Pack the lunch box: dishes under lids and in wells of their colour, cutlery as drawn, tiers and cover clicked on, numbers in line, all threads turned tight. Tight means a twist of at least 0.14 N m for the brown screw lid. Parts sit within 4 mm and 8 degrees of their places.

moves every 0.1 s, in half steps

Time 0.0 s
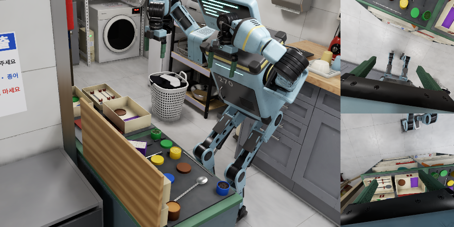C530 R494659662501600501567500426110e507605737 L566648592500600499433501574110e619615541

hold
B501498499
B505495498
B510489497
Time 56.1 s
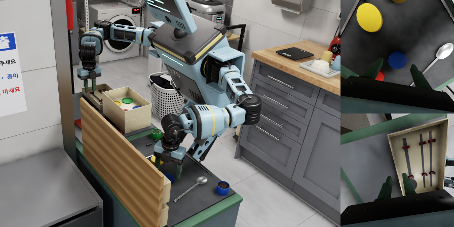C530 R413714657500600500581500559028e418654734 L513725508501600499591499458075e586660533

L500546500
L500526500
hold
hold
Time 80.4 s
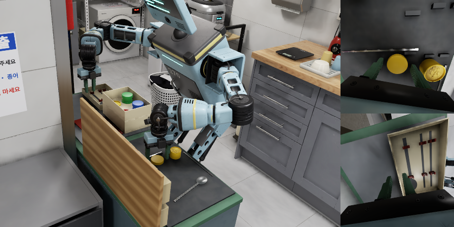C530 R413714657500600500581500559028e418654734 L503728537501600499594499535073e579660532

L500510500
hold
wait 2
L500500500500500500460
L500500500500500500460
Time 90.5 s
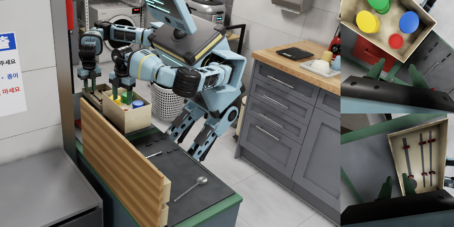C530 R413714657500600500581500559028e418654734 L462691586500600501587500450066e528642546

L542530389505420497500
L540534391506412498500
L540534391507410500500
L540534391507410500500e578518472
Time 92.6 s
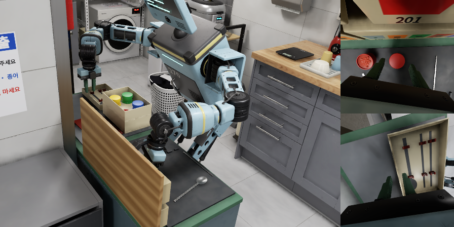C530 R413714657500600500581500559028e418654734 L493717497481598493464500593066e574656532

L500530503
L500548503499502498500
L500556500
L500544500
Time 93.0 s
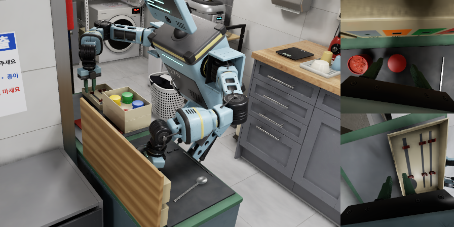C530 R413714657500600500581500559028e418654734 L493726497482598493465501594075e573660532

L500524500
L498510501
hold
hold
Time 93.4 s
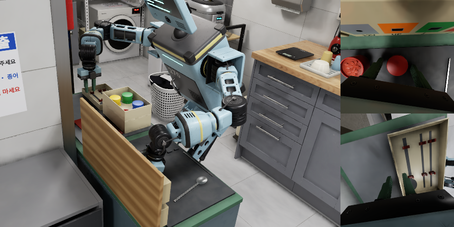C530 R413714657500600500581500559028e418654734 L493729497482598493465501594075e573661532

hold
L501498502502500499460
L501498502502500499460
L500500500500500500460
L499500498500500500460
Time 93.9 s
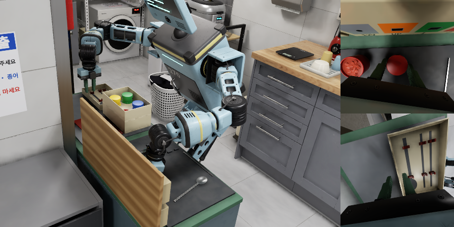C530 R413714657500600500581500559028e418654734 L493729498482598493465500594054e573661532

L500500500500500500490
L500500500500500500490
L504492499500500500490
L510474497
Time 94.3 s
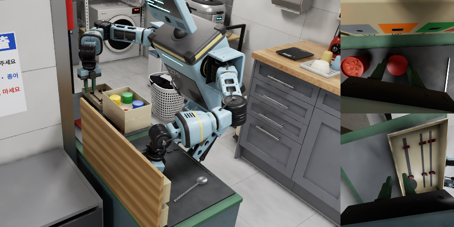C530 R413714657500600500581500559028e418654734 L493729498482598493465500594054e573661532

L526452489e527476500
L546434472
L556436448
L550452422
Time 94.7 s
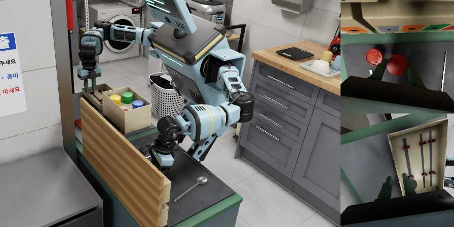C530 R413714657500600500581500559028e418654734 L500718493482598493465500594054e579656532

L532470418
L511484433
L499492461
L498498484
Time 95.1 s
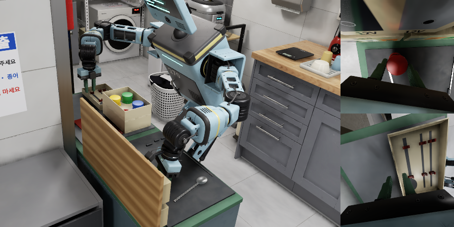C530 R413714657500600500581500559028e418654734 L505712478482598494465500594054e573656532

hold
hold
hold
L502512499495498513500
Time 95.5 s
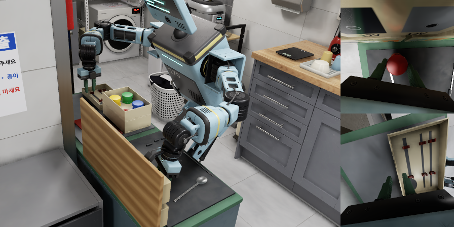C530 R413714657500600500581500559028e418654734 L505712477481598493465500594054e573656532

L504522499490498524500
L508526501490500527500
L505524504492500520500
L501524502496500512500e525504504
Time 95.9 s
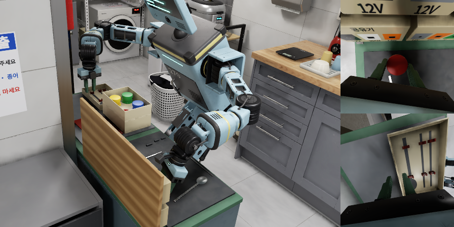C530 R413714657500600500581500559028e418654734 L506718477465593487464500593054e585659533

L498522501
L497514500
L497510500
L493504497
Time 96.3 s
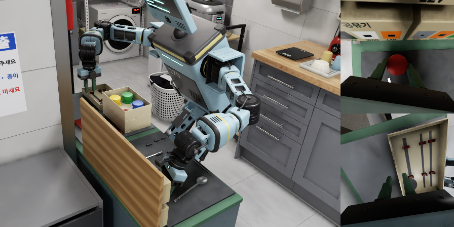C530 R413714657500600500581500559028e418654734 L506721477464592487465500594054e585660533

L489502495500500497500
L490502497503500490500
L496502498506500484500
L500504500508500480500
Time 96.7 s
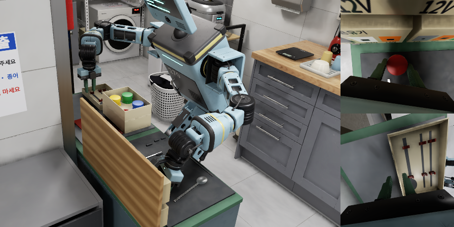C530 R413714657500600500581500559028e418654734 L504721477470595489465500594054e580660532

L500506500508500480500
L500510500504500485500
L500514500
L500518500
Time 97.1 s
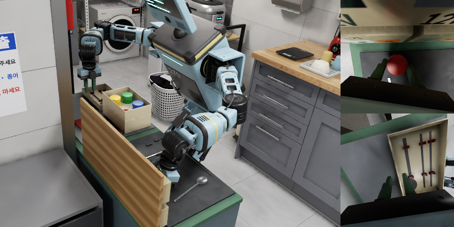C530 R413714657500600500581500559028e418654734 L504722477480598492465501594054e573660532

L500522500
L502522499
hold
hold
L497502510
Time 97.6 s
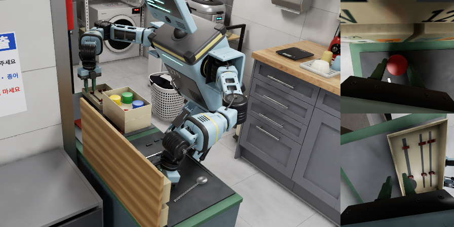C530 R413714657500600500581500559028e418654734 L504722477480598492465500594054e573660532

L491484526
L481468556
L473456583e533478501
L464458602501500502500e526476501
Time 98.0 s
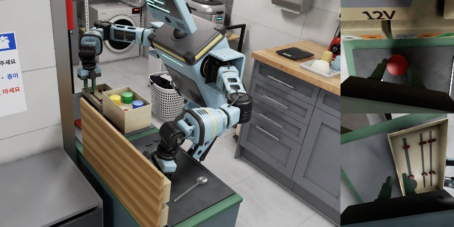C530 R413714657500600500581500559028e418654734 L501717487480598491465501594054e578657532

L463464610e518482502
L462466613e511484502
L462466613
L461462614
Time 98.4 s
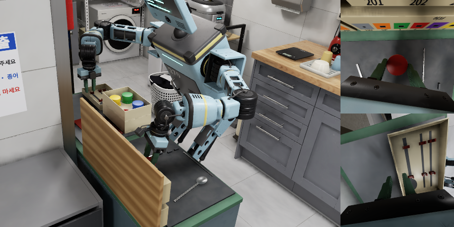C530 R413714657500600500581500559028e418654734 L494710508480598491464501593054e580653533

L459464615
L460464612e467480499
L461466611e460476499
L462466613e451478500
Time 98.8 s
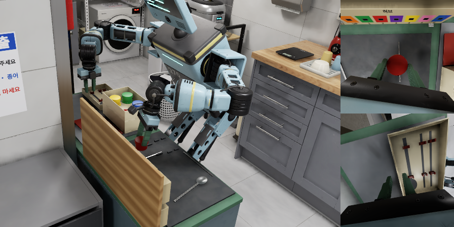C530 R413714657500600500581500559028e418654734 L485702535479597491464501593054e573650532

L462464613e442478505
L461464614e434474508
L462466613e428472512
L461464611e420474518
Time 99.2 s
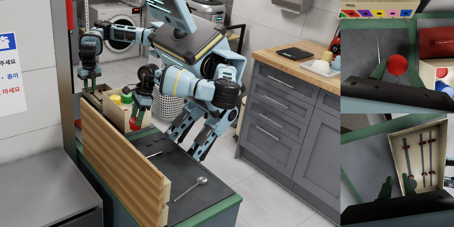C530 R413714657500600500581500559028e418654734 L477694560479597491464501593054e560644534

L461466611e416474523
L461470614e412472531
L461476614e412468538
L463486610e413478543
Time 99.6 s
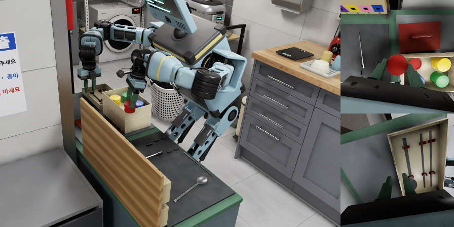C530 R413714657500600500581500559028e418654734 L469688584480597491464501593054e541638541

L464492602e419482545
L474502577e441486537
L483504549
L492500523
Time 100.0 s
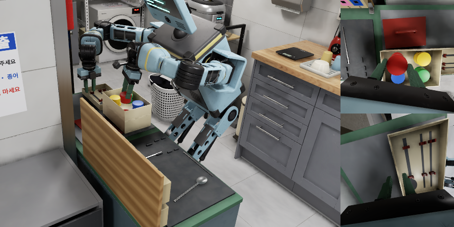C530 R413714657500600500581500559028e418654734 L463687601479597491464501593054e528635549

hold
hold
hold
hold
L502510499
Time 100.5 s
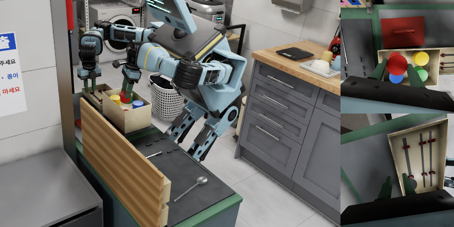C530 R413714657500600500581500559028e418654734 L463687602479597491464501593054e527635549

L502526499
L502550499
L502564499
L502562499
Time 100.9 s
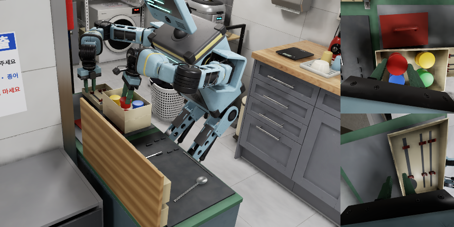C530 R413714657500600500581500559028e418654734 L463697601479597491464501593054e526640548

L502548499
L500530500
L500514500
hold
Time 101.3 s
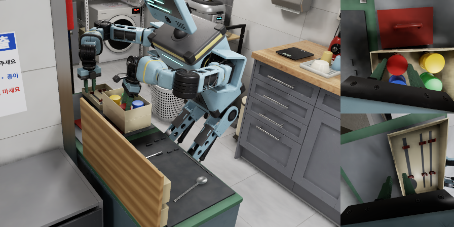C530 R413714657500600500581500559028e418654734 L463704601479597492464500593054e526644548

L500502500
hold
hold
L500502500500502500512
hold
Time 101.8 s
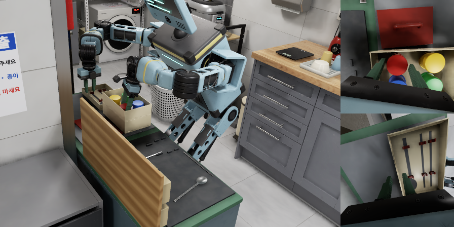C530 R413714657500600500581500559028e418654734 L463704601479597492465500594066e526645548

hold
hold
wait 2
R502514499 L500484500
R502532499 L503466498e506476501
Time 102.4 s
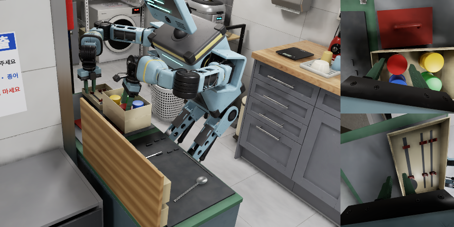C530 R413716657500600500581500559028e418654734 L464702601479597492465501594066e526644548

R502548499502500499500 L512446489500496497500e517466496
R502556499 L525438477503492493500e527468490
R502546499 L547452456505484487500e547482476
R502524499 L569470438510478483500e569490466
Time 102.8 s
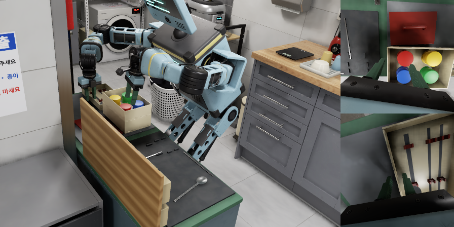C530 R413726656501600501581499559028e417659733 L471691594486599493457501590066e532638545

L583488426510476480500e584500460
L588500423510476480500e590514461
R500500500 L584504425508480484500e593518465
L574504432507486490500e587516475
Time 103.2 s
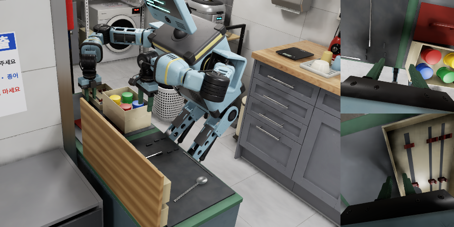C530 R414726656501600501581499559028e417659733 L489691578499600499444500583066e551640537

L556504448503492493500e569512483
L536502467e545508490
L516500484e522500497
L504500495
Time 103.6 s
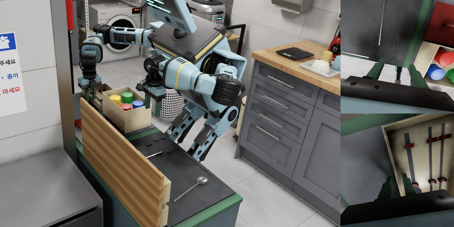C530 R414726656501600501581499559028e417659733 L495691572501600499442501581066e562642534

R500500500
L500498500500500500500
R500500500500500500472
L500500500
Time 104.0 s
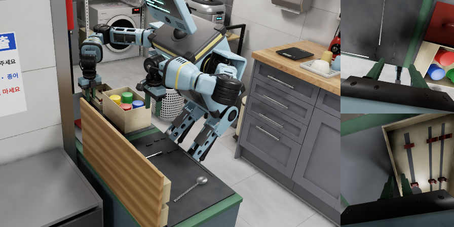C530 R414726656501600501581499559012e417659733 L495691572501600499442501581066e562642534

hold
hold
R500498500
R498484501
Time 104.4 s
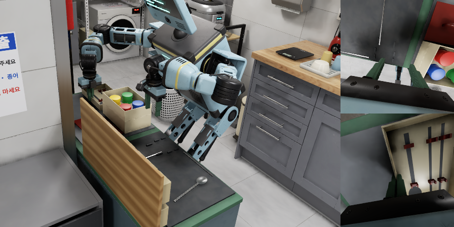C530 R414726656501600501581499559002e417659733 L495691572501600499442501581066e562642534

R497464502
R500432500
R505406494e500458497
R509388489e500450490
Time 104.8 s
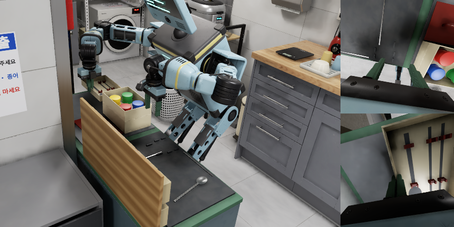C530 R414713656500600500581499559002e417654733 L495691572501600499442501581066e562641534

R514386482e500450483
R524398471e500456466
R532416455e499462454
R547450435e499470430
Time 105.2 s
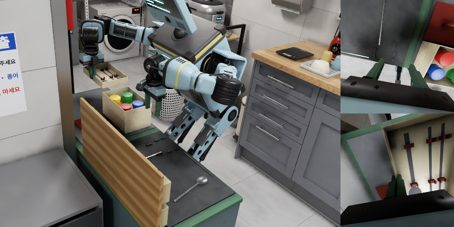C530 R419690648500600501581500559002e417644727 L495691572501600499442501581066e562641534

R560476418e501476416
R569494407
R571502403
R572504402499500498500
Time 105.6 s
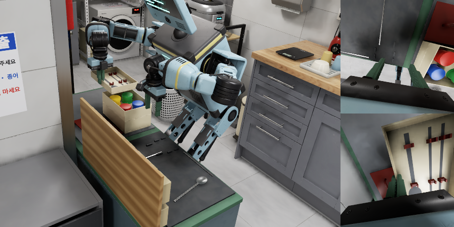C530 R434689629500600501581499559002e418641707 L495691572501600499442501581066e562642534

R571502403e526490398
R567502408
R563500416
R548502436
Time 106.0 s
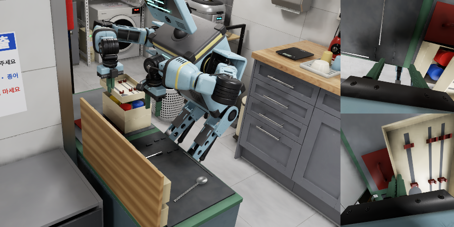C530 R448689610500600501581499559002e425640685 L495691572501600499442501581066e562641534

R530500459
R514500482
hold
R500500500
hold
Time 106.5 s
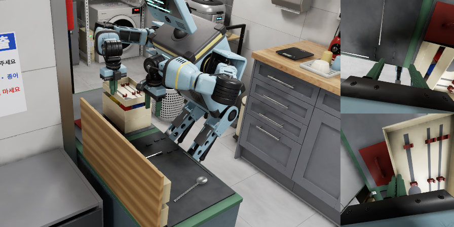C530 R450690606500600500581500559002e427640680 L495691572501600499442501581066e562641534

hold
R500508500
R500516503
R500524503
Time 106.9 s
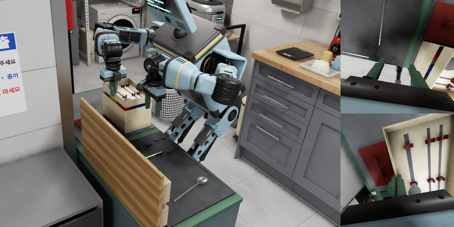C530 R450691606500600500581500559002e427641680 L495691572501600499442501581066e562641534

R498526501e498506501
R499520498
R500512500
hold
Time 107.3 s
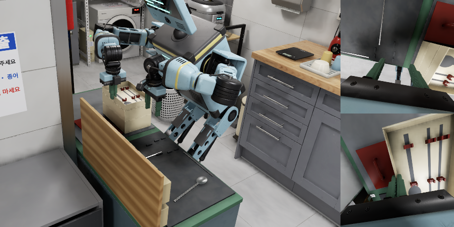C530 R450695606500600501581500559002e427642680 L495691572501600499442501581066e562642534

hold
R500500500500500500500
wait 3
R500500500500500500522
hold
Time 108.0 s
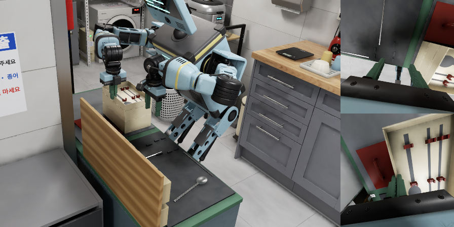C530 R450695606500600501581500559006e427642680 L495691572501600499442501581066e562642534

hold
hold
hold
R500488500499500498500
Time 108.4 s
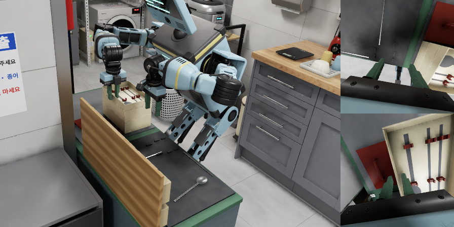C530 R450695606500600501581500559024e427642680 L495691572501600499442501581066e562642534

R500470500
R501440502
R504420502
R514428510
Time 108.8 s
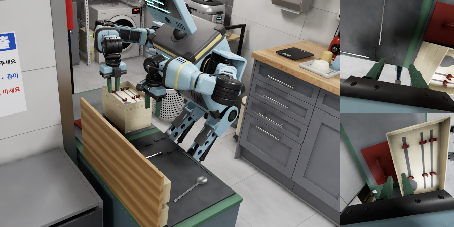C530 R450684606500600500581500559024e428637680 L495691572501600499442501581066e562642534

R527458517e505472507
R541506530e496490512
R551548537
R550572536
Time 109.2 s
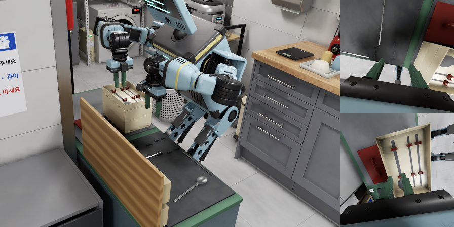C530 R458684612500600500581500559024e427635683 L495691572501600499442501581066e562642534

R540574528
R526566519
R511550509
R502538503e499510498
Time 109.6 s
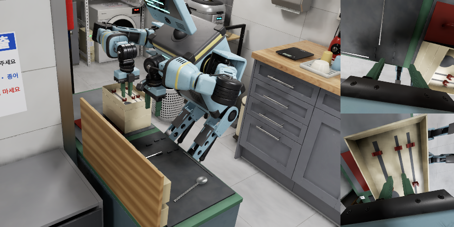C530 R464697616500600500581500559024e425642683 L495691572501600499442501581066e562642534

R501530502e499510498
R500532500e499514496
R500536500
hold
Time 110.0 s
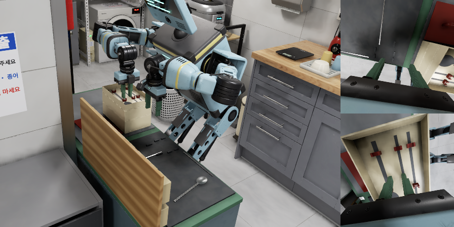C530 R464698617500600500581500559024e425642683 L496691572501600499442501581066e562642534

R500536500
hold
hold
R495504506500494500500 L509506489500510500460
R488476518500482500500 L525512480500524500460
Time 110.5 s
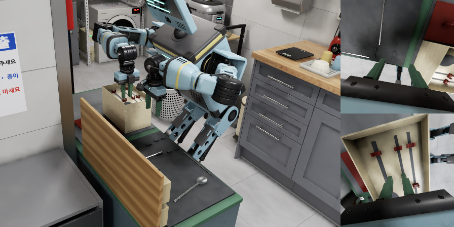C530 R464698617500600501580500560024e425642684 L496691571501600499444501583057e563642534

R469452542500458500500 L549524465500542500465
R454442567500434500500 L570534453500560500500
R440454585498414501500e471496597 L583542441500572500500
R431468593500404500500e473502610 L588544437502576499500
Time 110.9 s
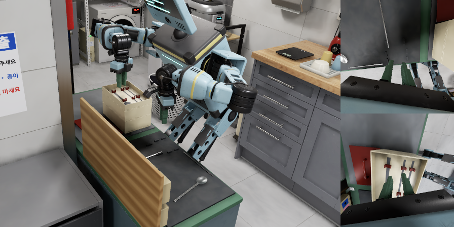C530 R455688630500600500546500589024e420640699 L510698562500600499481501598022e581649533

R430480594500404500500 L586544439502576499500
R433486592500408500500 L582542439499574498500
R435490591500410500500 L582542439497574500500
R437490587502410499500 L584542438498574501500
